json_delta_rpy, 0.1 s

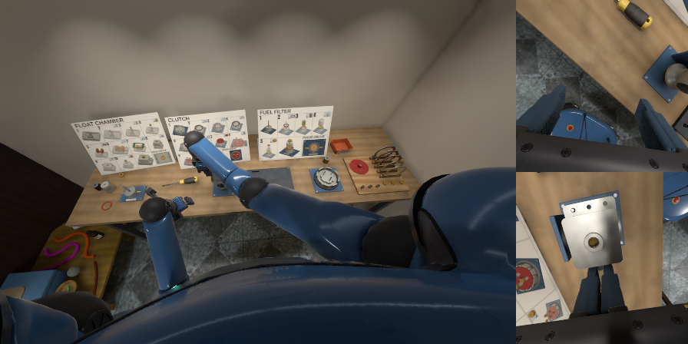R 585 125 161, 0 0 -100, -99 13 0, 7. L 418 250 174, 37 4 -93, 40 -91 13, 94. Base. Camera 98 -14 864, 53 -11 -84, -21 -98 0

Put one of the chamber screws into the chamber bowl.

{"right": {"position": {"x": 0.2, "y": -0.4, "z": -1.8}, "grip": 0.00}}
